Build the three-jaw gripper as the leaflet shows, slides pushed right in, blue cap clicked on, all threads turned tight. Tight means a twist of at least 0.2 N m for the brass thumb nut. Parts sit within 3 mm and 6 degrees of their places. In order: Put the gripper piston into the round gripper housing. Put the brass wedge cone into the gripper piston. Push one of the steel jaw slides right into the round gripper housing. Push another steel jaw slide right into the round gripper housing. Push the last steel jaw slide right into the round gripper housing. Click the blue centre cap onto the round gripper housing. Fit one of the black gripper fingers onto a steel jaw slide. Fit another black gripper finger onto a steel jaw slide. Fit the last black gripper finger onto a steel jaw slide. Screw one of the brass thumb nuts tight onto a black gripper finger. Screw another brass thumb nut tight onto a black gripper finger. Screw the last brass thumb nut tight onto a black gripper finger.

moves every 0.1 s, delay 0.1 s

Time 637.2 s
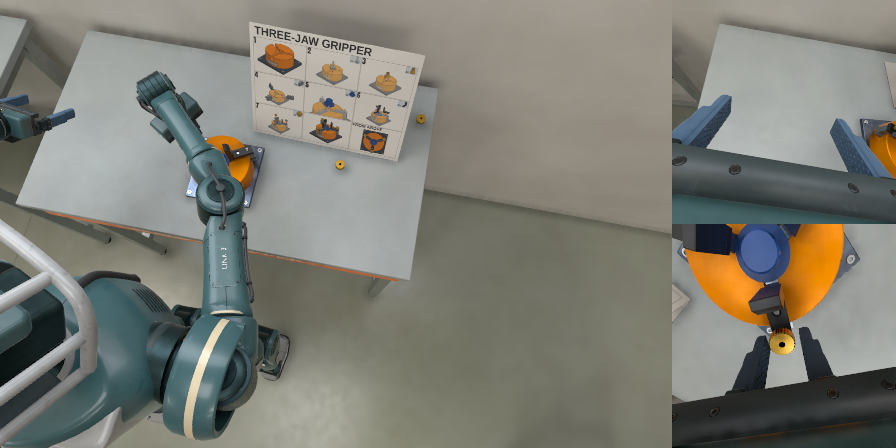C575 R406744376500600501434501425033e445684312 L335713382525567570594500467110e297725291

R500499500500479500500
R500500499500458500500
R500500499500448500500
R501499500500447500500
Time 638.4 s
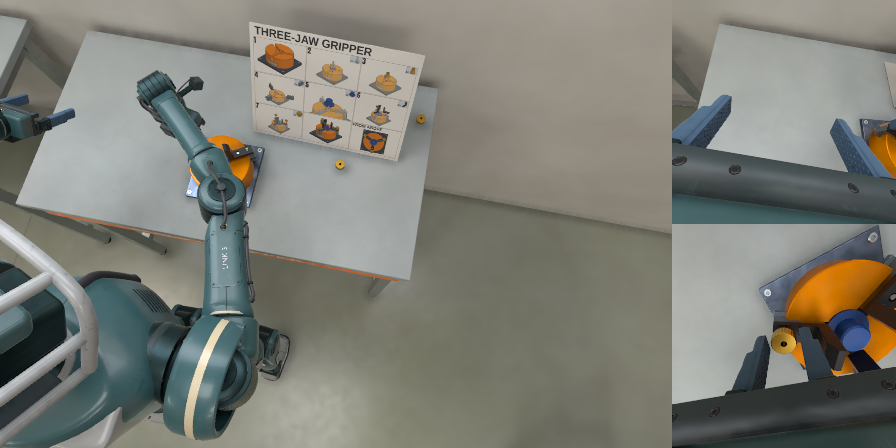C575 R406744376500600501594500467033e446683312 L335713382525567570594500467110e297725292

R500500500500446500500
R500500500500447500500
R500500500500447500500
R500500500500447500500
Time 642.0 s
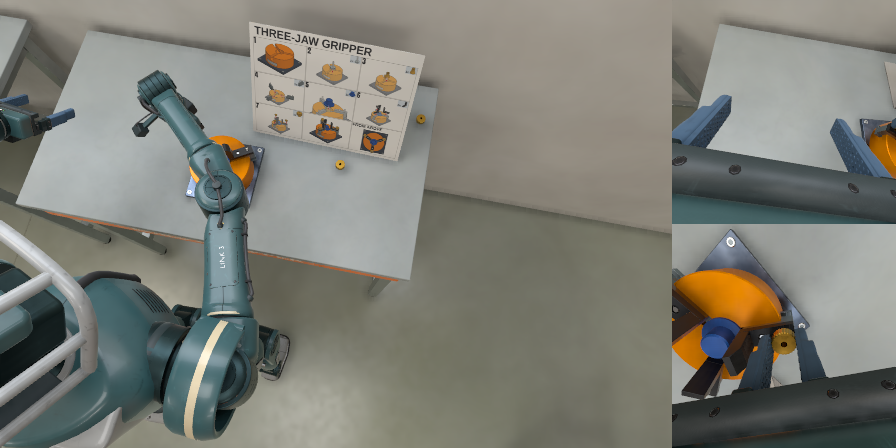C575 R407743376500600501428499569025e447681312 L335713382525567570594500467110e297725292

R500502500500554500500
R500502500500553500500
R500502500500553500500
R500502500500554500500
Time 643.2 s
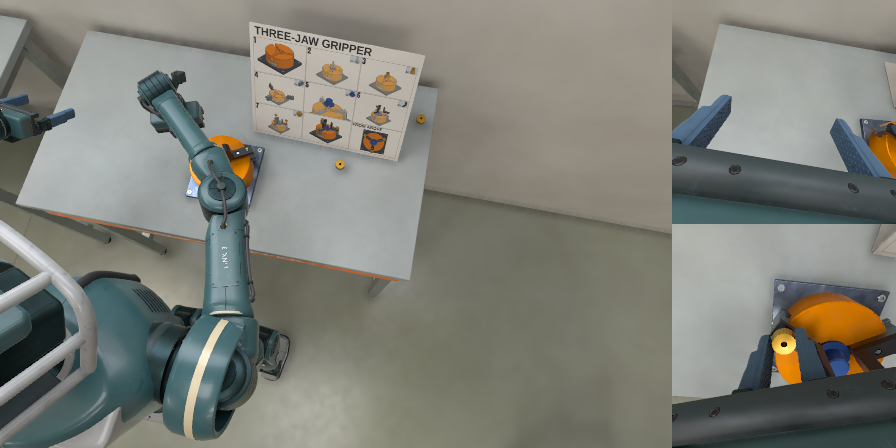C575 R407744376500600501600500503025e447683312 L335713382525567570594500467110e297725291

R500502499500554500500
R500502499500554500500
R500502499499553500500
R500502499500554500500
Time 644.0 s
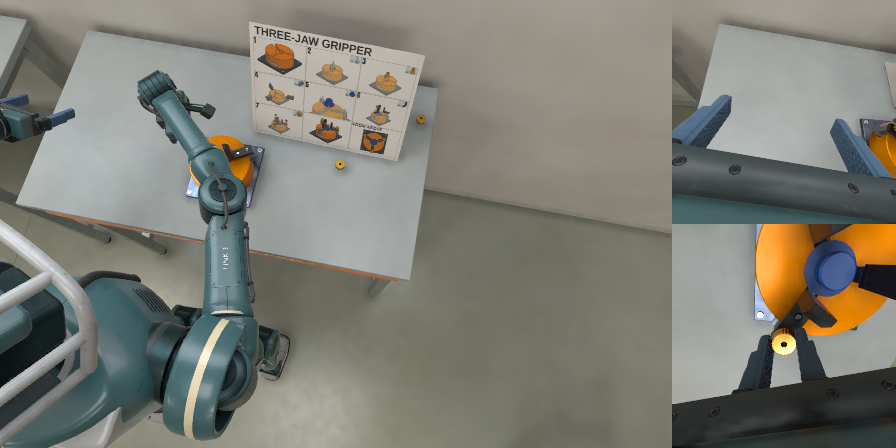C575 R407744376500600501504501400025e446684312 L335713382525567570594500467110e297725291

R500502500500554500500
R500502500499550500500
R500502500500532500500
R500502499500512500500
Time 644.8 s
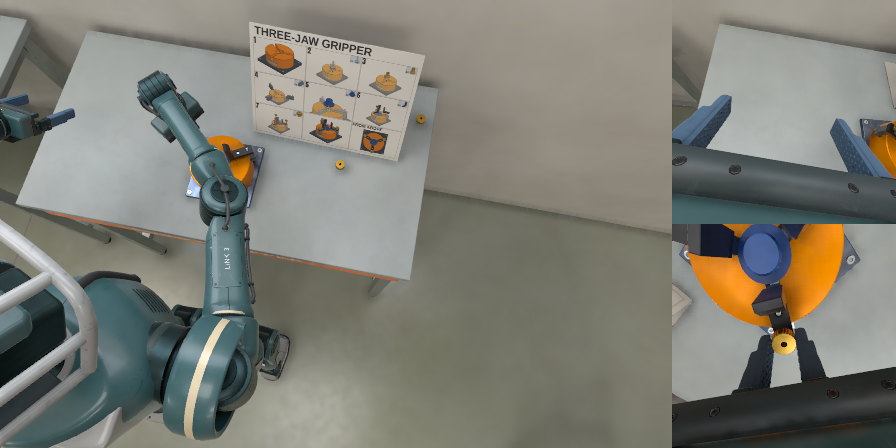C575 R407744376500600501433501426025e446685311 L335713382525567570594500467110e297725291

hold
hold
R499500500500496500500
R500500500500478500500
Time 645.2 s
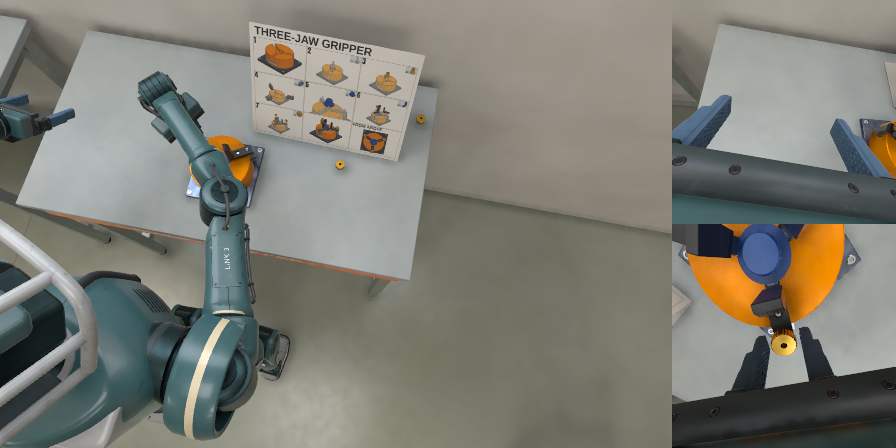C575 R407744376500600501433501426034e446685311 L335713382525567570594500467110e297725291

R500499500500458500500
R500499500500448500500
R500499500500447500500
R500499500500446500500
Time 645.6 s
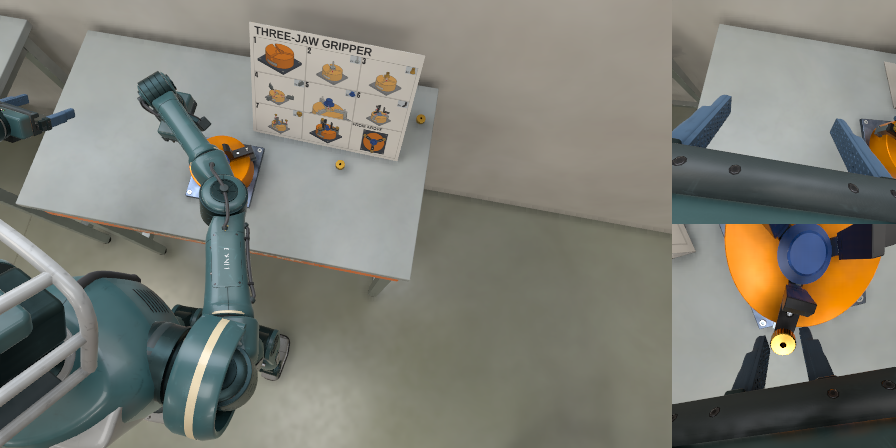C575 R406744376500600501486501401034e446685312 L335713382525567570594500467110e297725291

R500500500500446500500
R500500500500446500500
R500500500500447500500
R500499501500446500500
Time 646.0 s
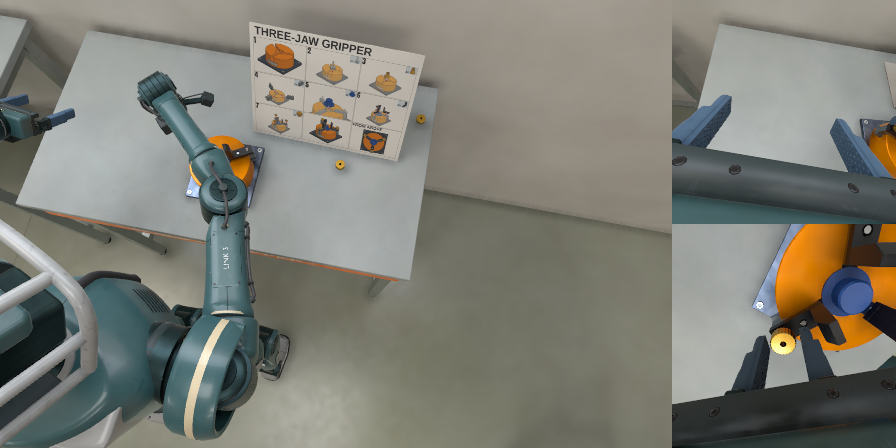C575 R407744376500600501560501420034e447684312 L335713382525567570594500467110e297725291

R500500500500446500500
R500500500500447500500
R500500500500447500500
R500500500500447500500
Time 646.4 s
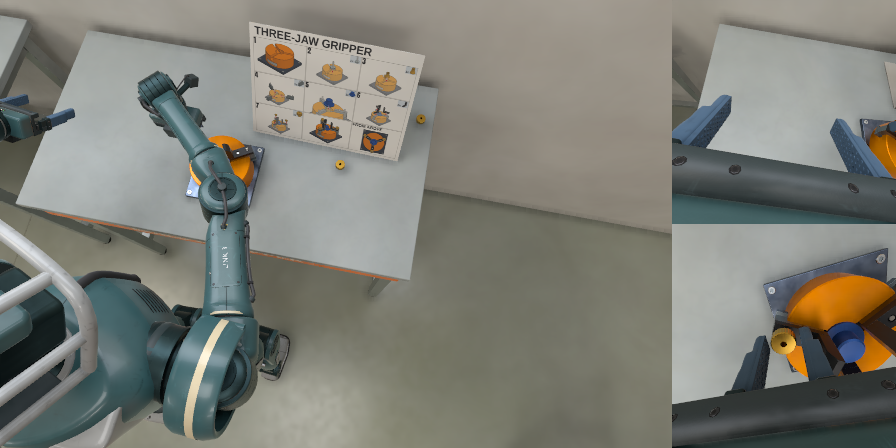C575 R407744376500600501599500485034e447683312 L335713382525567570594500467110e297725291

R500500500500446500500
R500500500500446500500
R500500500500447500500
R500500500500446500500
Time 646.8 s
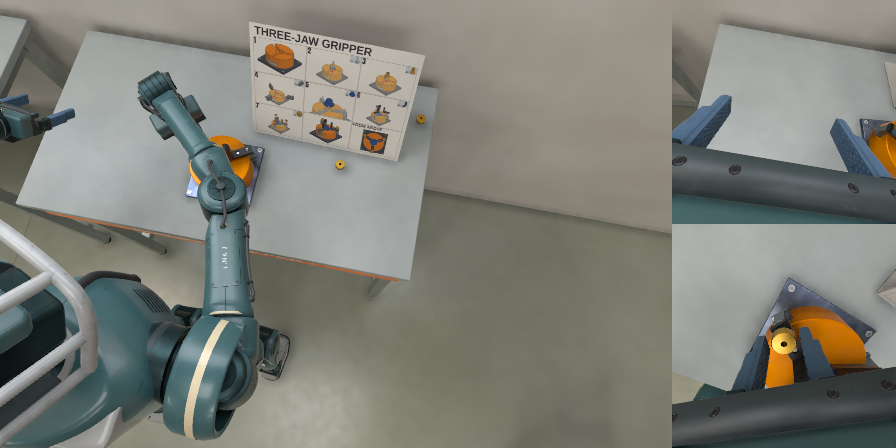C575 R407744376500600501581500559034e447683312 L335713382525567570594500467110e297725291

R500500500500447500500
R500500500500447500500
R500500500500446500500
R500500500500446500500
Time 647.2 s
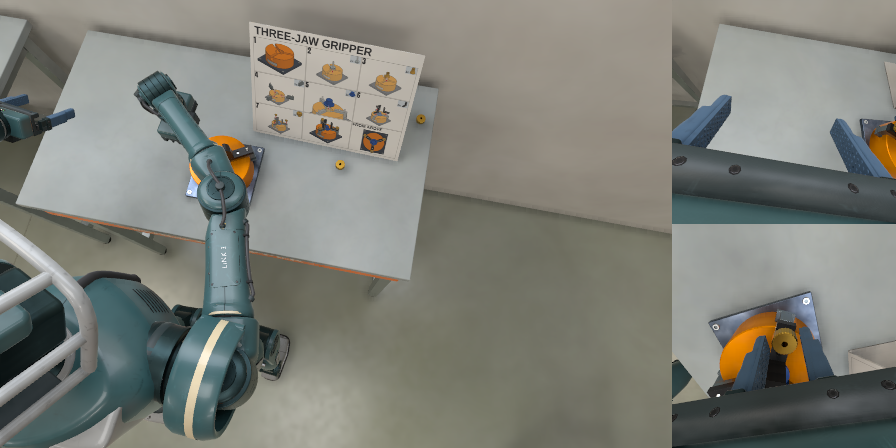C575 R407744376500600501516499599034e447682312 L335713382525567570594500467110e297725291

R500500500500446500500
R500500500499446500500
R500500500499447500500
R499500500500447500500
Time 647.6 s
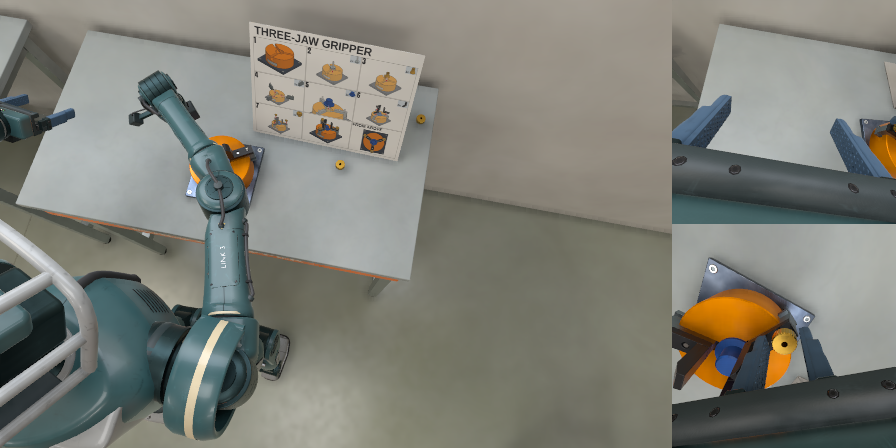C575 R407744376500600500442500581034e447681312 L335713382525567570594500467110e297725291

R500500500500446500500
R501500500500446500500
R500499500500447500500
R500500500500447500500
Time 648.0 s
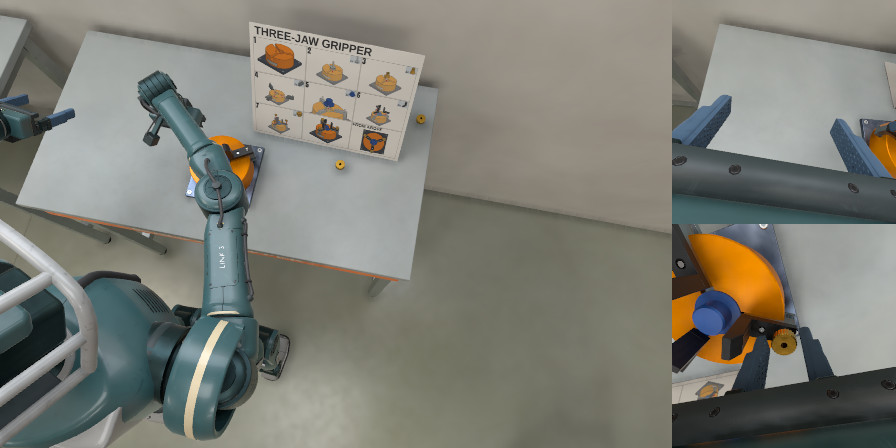C575 R407744376500600500401500517034e447681312 L335713382525567570594500467110e297725291

R500500500500450500500
R500500500500468500500
R500500501500488500500
hold
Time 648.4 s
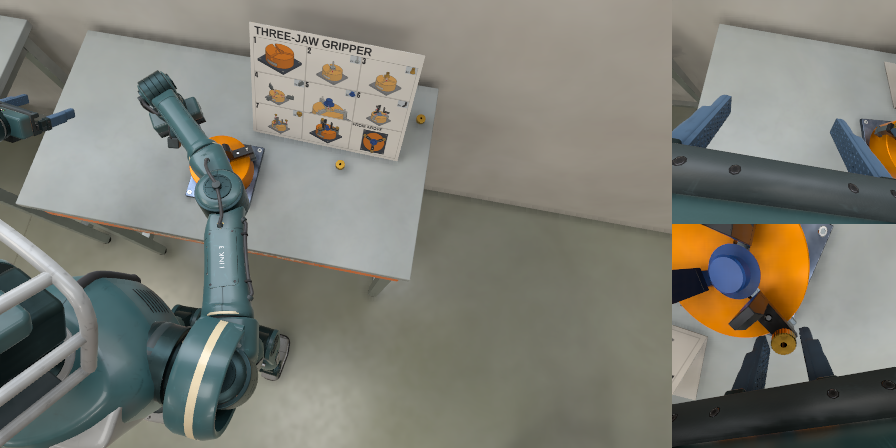C575 R407744376500600500408500461034e447681312 L335713382525567570594500467110e297725291

R500500500500500500500
hold
hold
R500500500500500500466
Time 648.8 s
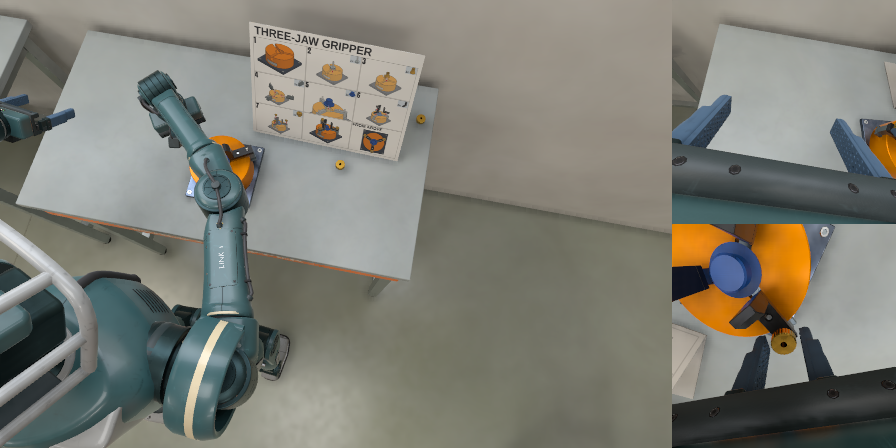C575 R407744376500600500408500460034e447681312 L335713382525567570594500467110e297725291

hold
hold
hold
R500500500500504500500
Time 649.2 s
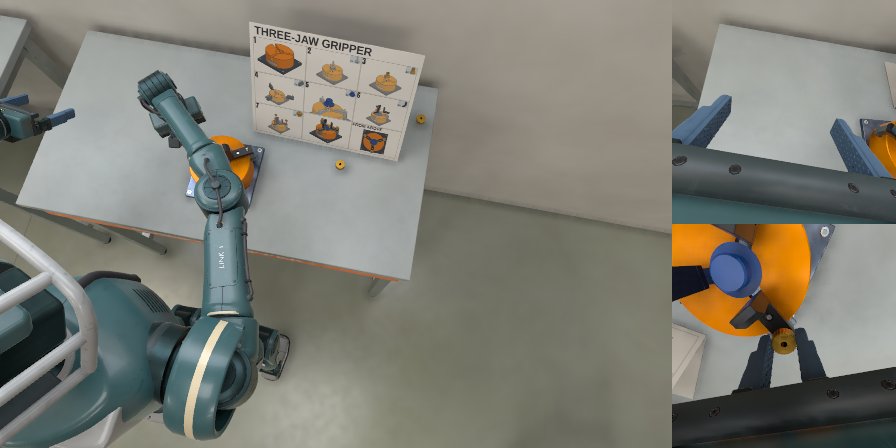C575 R407744376500600500408500460025e447681312 L335713382525567570594500467110e297725291

R500500500500522500500
R500500500500541500500
R500500500500551500500
R500500500500553500500
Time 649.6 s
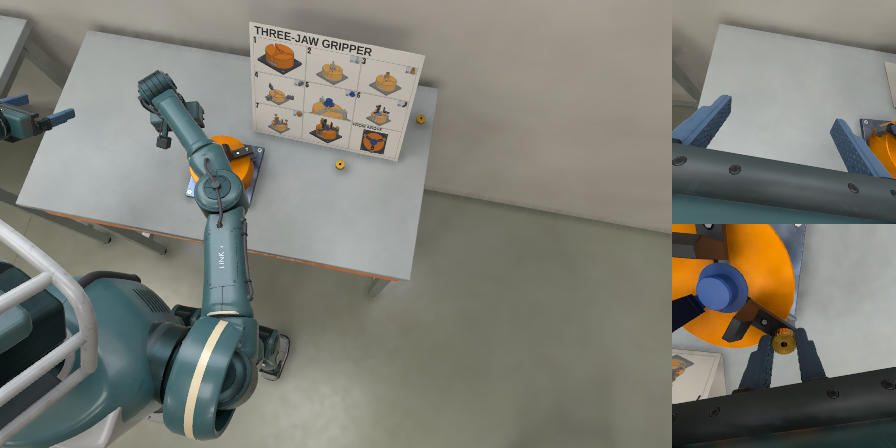C575 R407744376500600500400500499025e447681312 L335713382525567570594500467110e297725291

R500500500500554500500e499504500
R500500500500554500500
R500501500500553500500
R500501500500554500500
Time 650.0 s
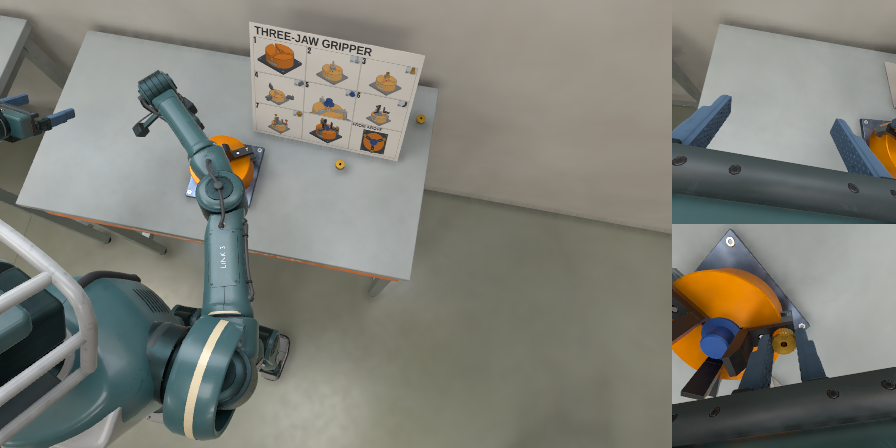C575 R407744376500600501428499569025e447682312 L335713382525567570594500467110e297725291

R500501500500554500500
R500501500500554500500
R500501499500554500500
R500501499500554500500
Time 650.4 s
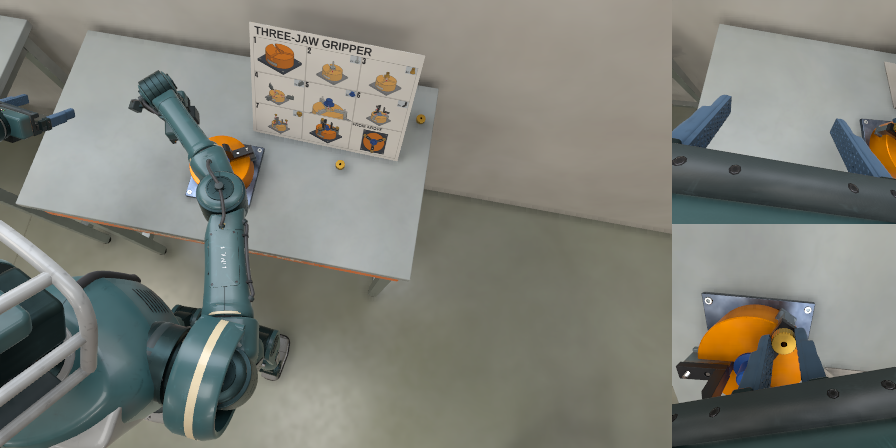C575 R407744376500600501498499600025e447682312 L335713382525567570594500467110e297725291

R500501499500553500500
R500501500500554500500
R500501500500554500500
R500501500500554500500
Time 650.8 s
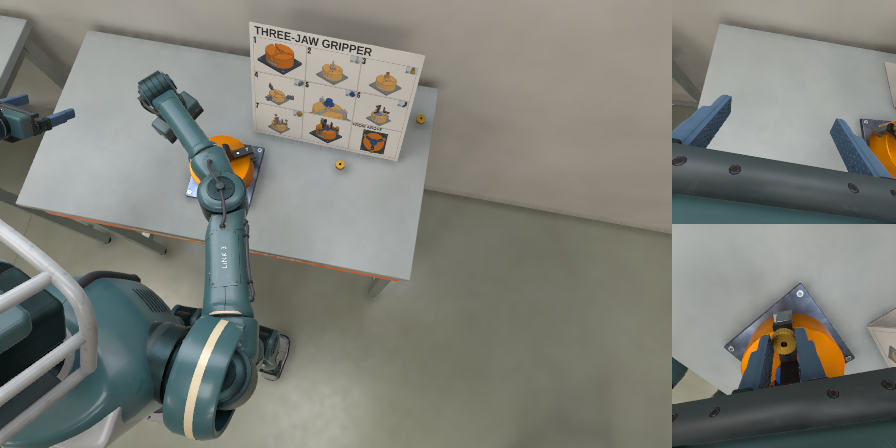C575 R407744376500600501569500572025e447682312 L335713382525567570594500467110e297725291

R500501499500553500500
R500501499500553500500
R500501500500553500500
R500501500500554500500
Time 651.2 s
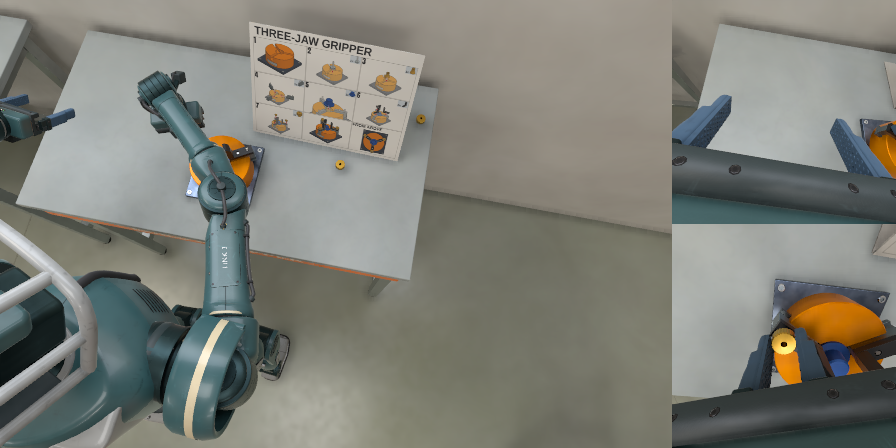C575 R407744376500600501600500503025e447683312 L335713382525567570594500467110e297725291

R500501500500554500500
R500501500500554500500
R500501500500554500500
R500501499500554500500e499505500
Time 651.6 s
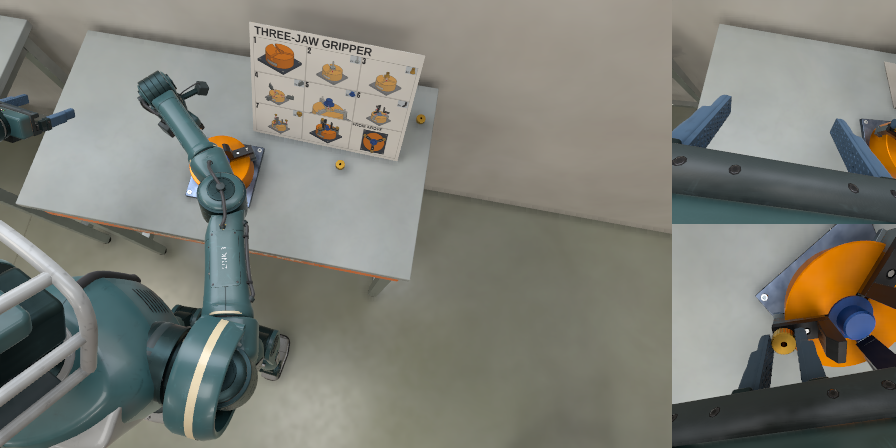C575 R407744376500600501574500432025e446683312 L335713382525567570594500467110e297725291

R500501499500554500500
R500501500500554500500
R500501500500554500500
R500501500500554500500
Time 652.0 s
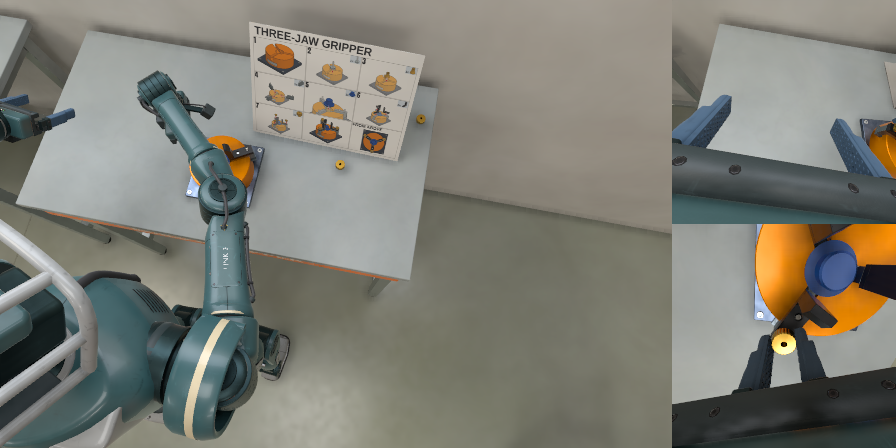C575 R407744376500600501504501400025e446684312 L335713382525567570594500467110e297725291

R500501500500553500500
R500501500500550500500
R500501500500532500500
R500501500500513500500
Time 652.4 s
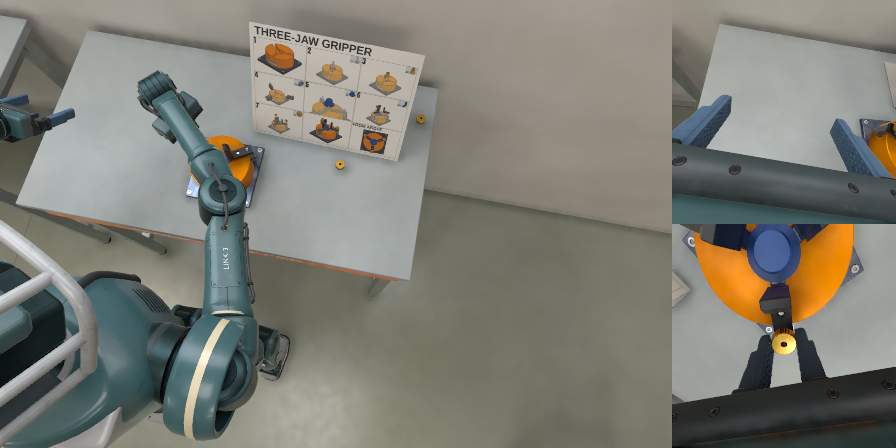C575 R407744376500600501437500422025e446685312 L335713382525567570594500467110e297725291

hold
hold
R500501500500499500510
R500501500500499500509
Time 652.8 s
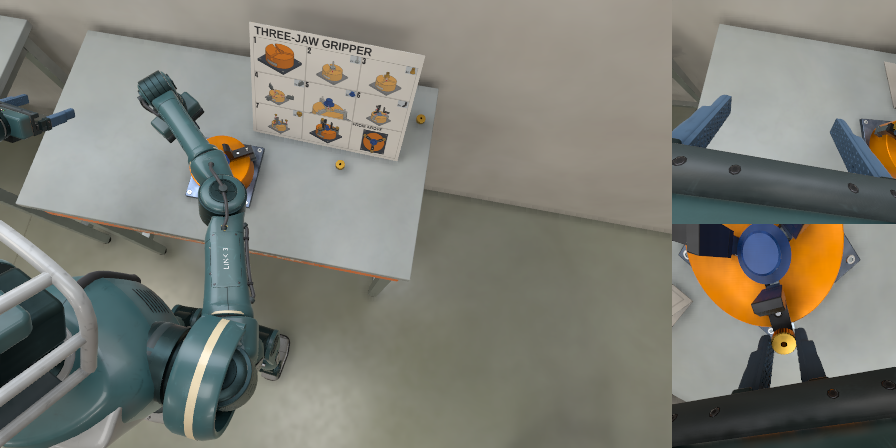C575 R407744376500600501433500426026e446685312 L335713382525567570594500467110e297725291

R500500500
hold
R500499500500497500500
R500500500500479500500
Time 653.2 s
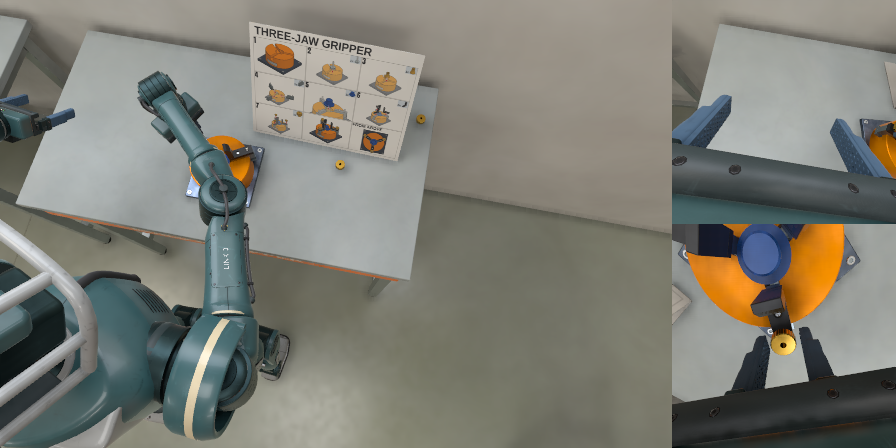C575 R407744376500600500434500425034e446685312 L335713382525567570594500467110e297725291

R500500500500459500500
R500500500500448500500
R500500500500446500500
R500500500500446500500
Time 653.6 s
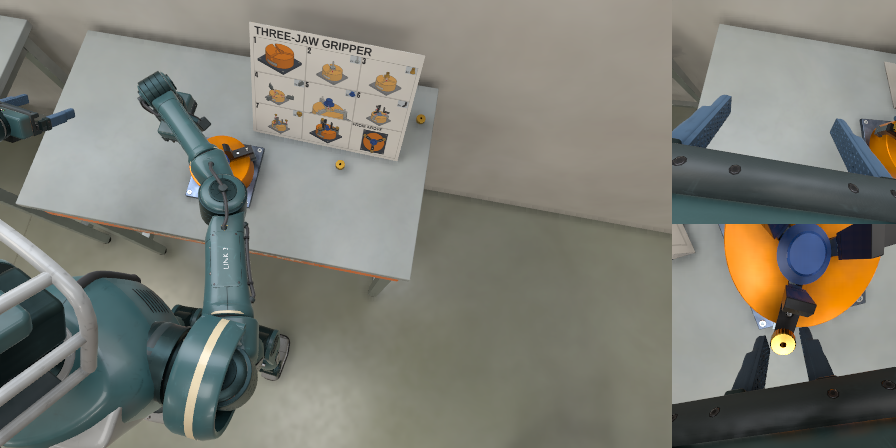C575 R407744376500600501486501401034e446684312 L335713382525567570594500467110e297725291

R500499501500447500500
R500500501500447500500
R500500500500446500500
R500500499500446500500
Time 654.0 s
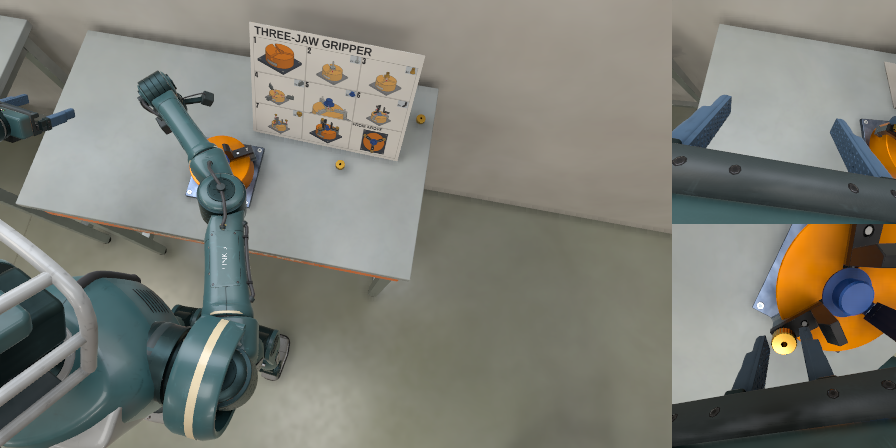C575 R406744376500600501560500420034e446683312 L335713382525567570594500467110e297725291

R500500500500446500500
R500500500500447500500
R500500500500447500500
R500500500500447500500
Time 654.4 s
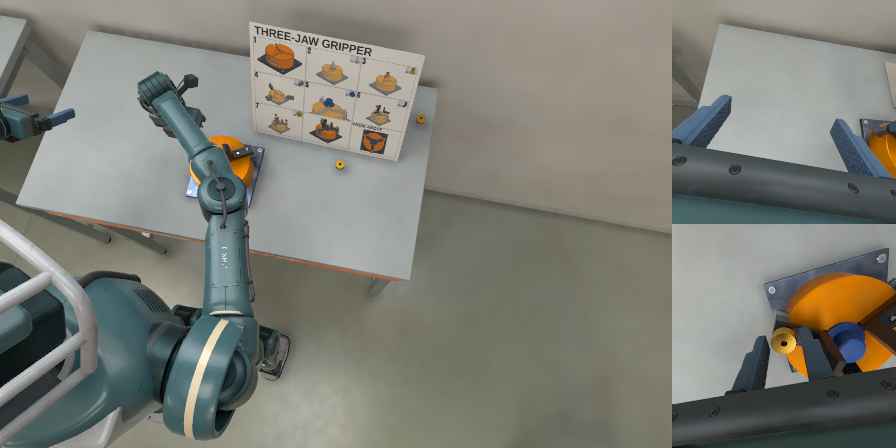C575 R407744376500600501599500485034e447683312 L335713382525567570594500467110e297725291

R500500500500447500500
R500500500500446500500
R500500501500446500500
R500500500500447500500
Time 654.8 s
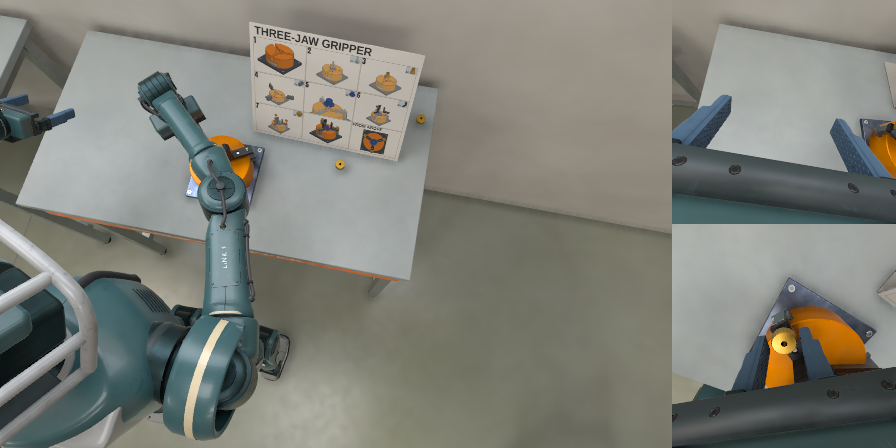C575 R407744376500600501581499559034e447682312 L335713382525567570594500467110e297725291

R499500500499447500500
R500500500499447500500
R500500500500446500500
R501500500500446500500
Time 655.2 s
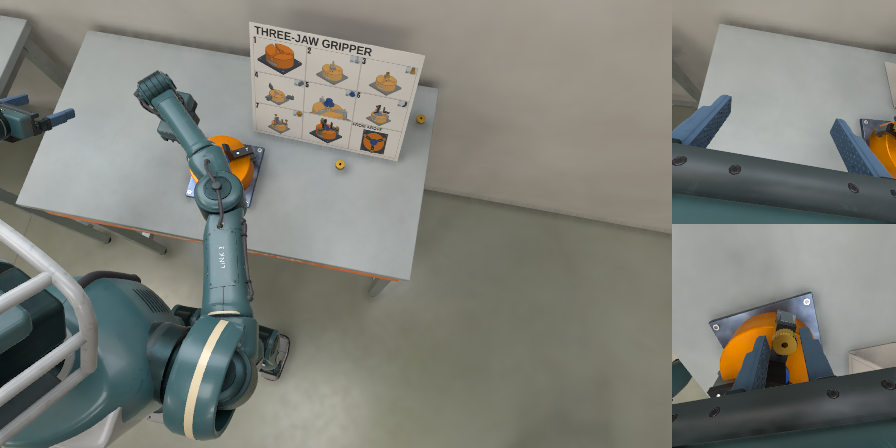C575 R406744376500600500516500599034e446682312 L335713382525567570594500467110e297725291

R500500500500446500500
R499500500500447500500
R500500500500447500500
R501499500500447500500
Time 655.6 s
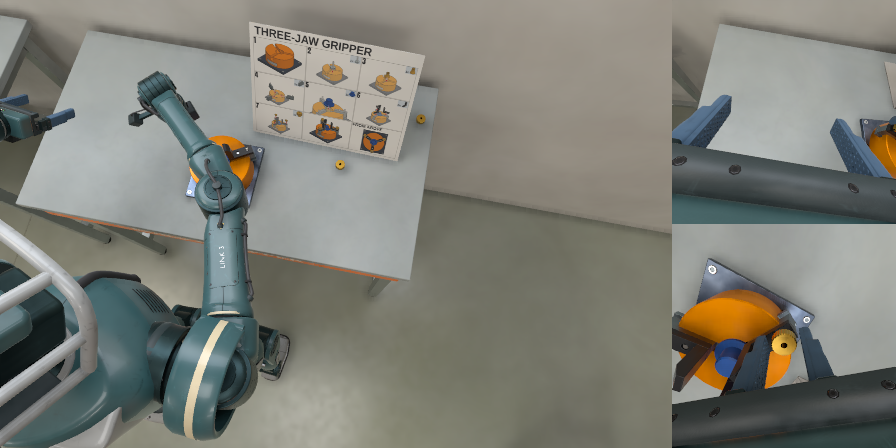C575 R406744376500600501442499582034e447681312 L335713382525567570594500467110e297725291

R500499500500446500500
R500500500500447500500
R500500500499446500500
R500500500499446500500
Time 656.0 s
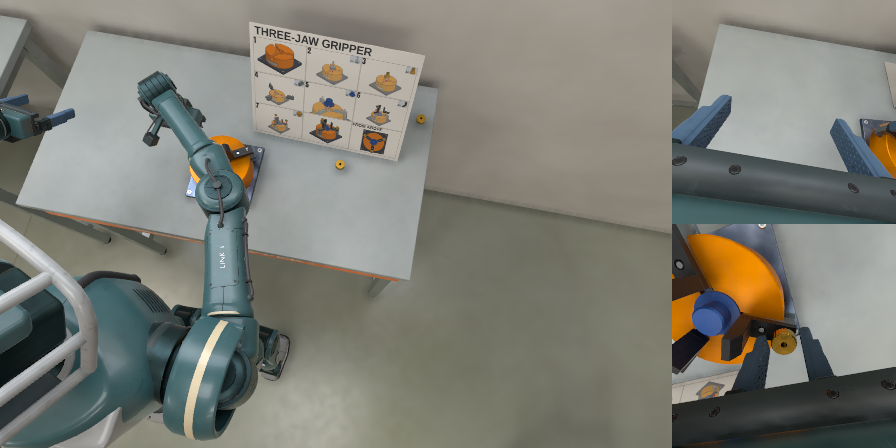C575 R407744376500600501402500517034e447681312 L335713382525567570594500467110e297725291

R499500500500450500500
R500500500500468500500
hold
R500500500500498500500
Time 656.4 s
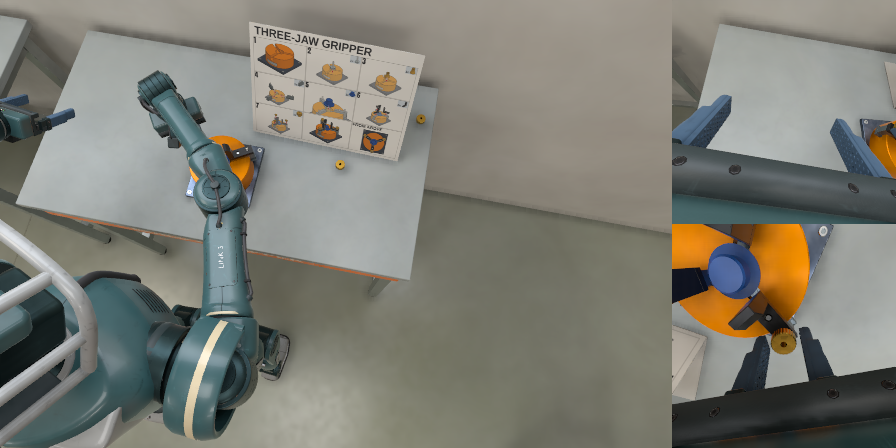C575 R407744376500600500408500461034e446681312 L335713382525567570594500467110e297725291

hold
hold
R500500500500500500466
hold
hold
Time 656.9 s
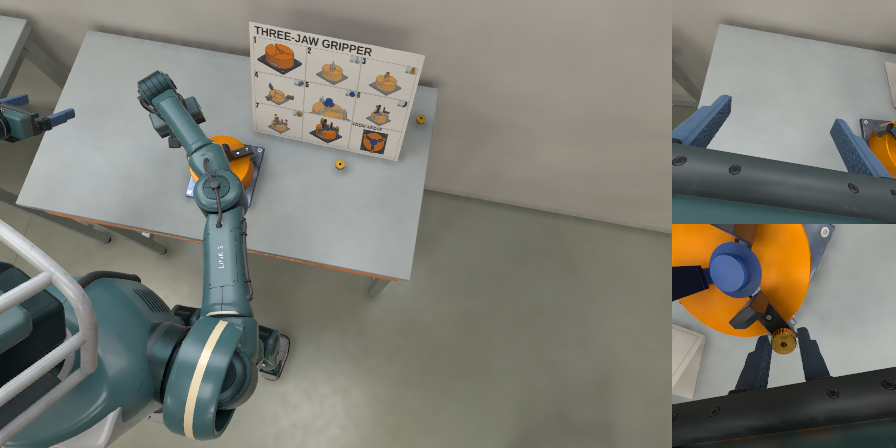C575 R407744376500600500408500460026e446681312 L335713382525567570594500467110e297725291

hold
R500500500500504500500
R500501500500522500500
R500501500500542500500
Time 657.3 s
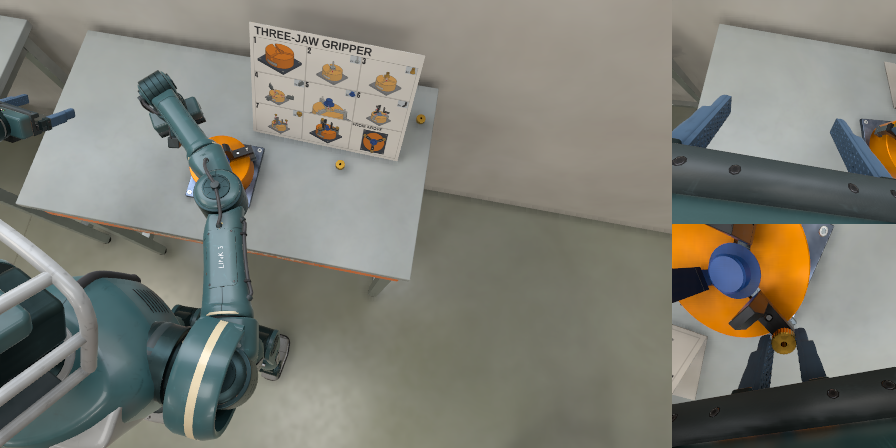C575 R407744376500600500406500465025e446681312 L335713382525567570594500467110e297725291

R500501500500552500500e500505499
R500501500500554500500
R500501500500553500500
R500501500500553500500
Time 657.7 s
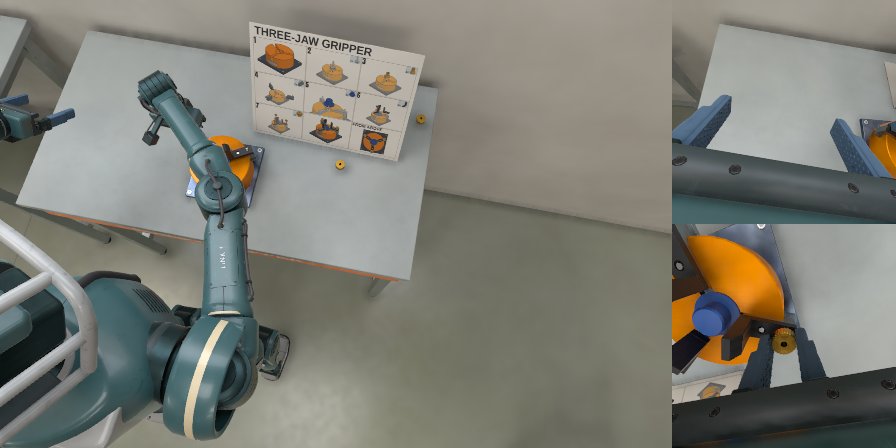C575 R407744376500600500407500537025e446682312 L335713382525567570594500467110e297725291

R500501500500554500500
R500501500500554500500
R500501500500554500500
R500501500500554500500
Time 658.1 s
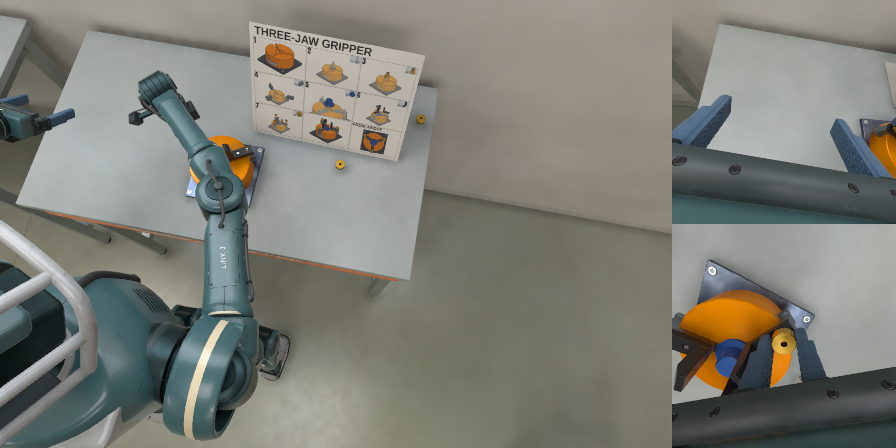C575 R407744376500600500460499592025e447682312 L335713382525567570594500467110e297725291

R500501500500554500500
R500501500500554500500
R500501500500554500500
R500501500500553500500
